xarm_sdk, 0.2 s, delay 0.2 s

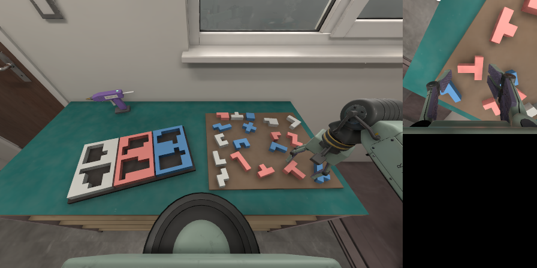R 453 -364 75, 1 1 -100, 80 60 1, 75. Base. Head 0 50. Camera 233 0 516, 64 0 -77, 0 -100 0
arm.set_servo_cartesian([453.5, -363.7, 74.7, 179.4, -0.1, 126.8])
arm.set_gripper_position(534)
base.move(0.0, 0.0, 0.0)
head.move(0.0, 50.1)

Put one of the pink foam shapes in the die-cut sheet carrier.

arm.set_servo_cartesian([452.7, -364.3, 69.3, 179.6, 0.2, 126.2])
base.move(-0.2, -0.2, 0.0)
head.move(0.2, 50.0)
